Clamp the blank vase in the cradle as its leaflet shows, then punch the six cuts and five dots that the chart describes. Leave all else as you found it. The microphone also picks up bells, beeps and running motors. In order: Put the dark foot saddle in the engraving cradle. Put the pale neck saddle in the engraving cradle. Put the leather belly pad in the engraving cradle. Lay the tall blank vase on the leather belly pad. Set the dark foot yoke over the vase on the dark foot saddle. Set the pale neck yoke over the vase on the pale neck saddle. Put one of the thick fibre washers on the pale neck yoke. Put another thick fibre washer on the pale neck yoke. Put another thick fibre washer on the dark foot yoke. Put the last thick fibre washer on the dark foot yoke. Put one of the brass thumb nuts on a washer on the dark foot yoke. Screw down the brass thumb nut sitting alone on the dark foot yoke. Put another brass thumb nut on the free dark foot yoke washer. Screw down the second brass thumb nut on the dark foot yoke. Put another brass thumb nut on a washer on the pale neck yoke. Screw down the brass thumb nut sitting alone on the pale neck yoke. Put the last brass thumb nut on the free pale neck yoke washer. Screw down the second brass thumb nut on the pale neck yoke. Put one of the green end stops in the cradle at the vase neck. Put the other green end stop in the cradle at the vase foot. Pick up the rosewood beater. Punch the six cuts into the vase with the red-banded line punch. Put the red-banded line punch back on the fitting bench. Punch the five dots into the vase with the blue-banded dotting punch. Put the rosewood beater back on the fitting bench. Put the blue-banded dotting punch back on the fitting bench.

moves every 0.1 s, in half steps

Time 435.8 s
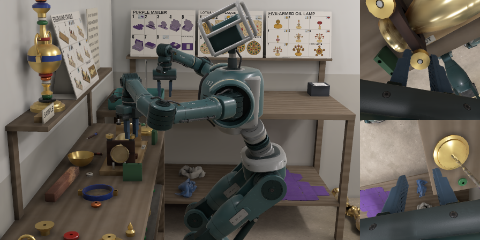C515 R483622812500600500400500503040e531595862 L454637691500600501573499568028e485598624

L500500500500524500512
hold
hold
R501500502500500500505 L500498500
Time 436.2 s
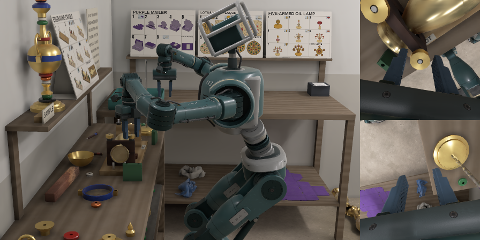C515 R483622812500600500400500503040e531595862 L454637691500600501578499563040e485599624

R512500514498506501500 L502480499
R523500530497512503500 L503464495500498500500
R533502551495520504500 L516470470500488500500
R535506568494528502500 L530488443500476500500
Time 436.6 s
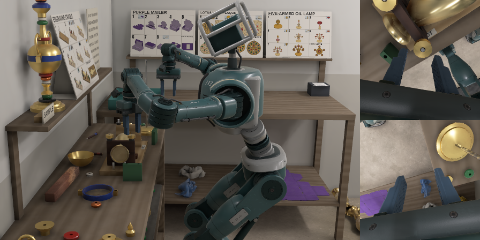C515 R488623820498600498401498514045e540596864 L457632687500600501575499567040e487597623

R525514584494532502500 L543506421500468500500
R510520594494534505500 L549518413500464500500
R492528592494536505500 L551524412500462500500
R475532582495536507500 L549524410499462498500
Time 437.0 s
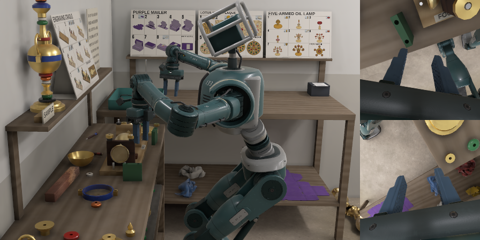C515 R488627839494600494408497539045e557600865 L467636669499600501555500584040e502599608

R454538563497536505500 L544522417499464498500
R434542546498536507500 L538518428499470498500
R415548531497536508500 L531516444499476498500
R406550523498536510500 L525512455500482500500
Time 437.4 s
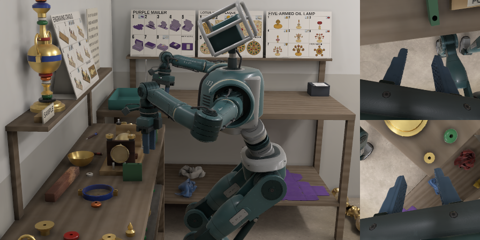C515 R474636848487599493421494561045e554599865 L474639655500600500536500593040e520600599

R404552517499534508500 L521510460500484500500
R402552515498534510500 L525512455500482500500
R401552514498534510500 L531516441499476498500
R402550515498536510500 L538518428500470500500
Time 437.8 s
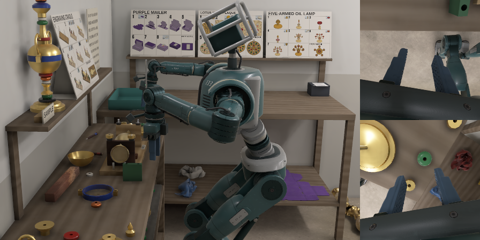C515 R454647852480598496439491579045e541600864 L480642645500600500522500598040e533600596

R402550515498536510500e428504490 L541518428500470500500
R407548514498534510500e430502486 L536516437500474500500e580496497
R415542512499530508500 L526512454499480498500
R431534509499524508500 L514508470500488500500
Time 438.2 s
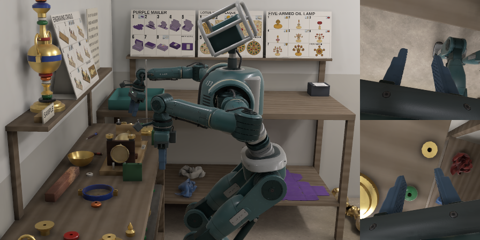C515 R437656855475597499459490591045e527601862 L486645633500600500505500600040e550599595

R451522505500516506500 L507504486500494500500
R467514502500510503500
R483508499
hold
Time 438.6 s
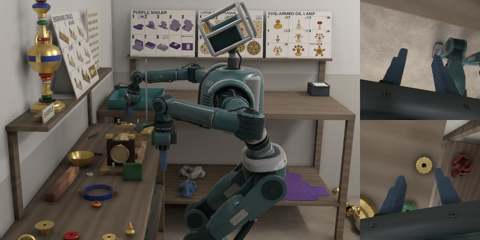C515 R431659856473596501465490593045e521602859 L487646632500600501503499600040e553599595

hold
hold
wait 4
R493514504499502496500
R487532509498502489500
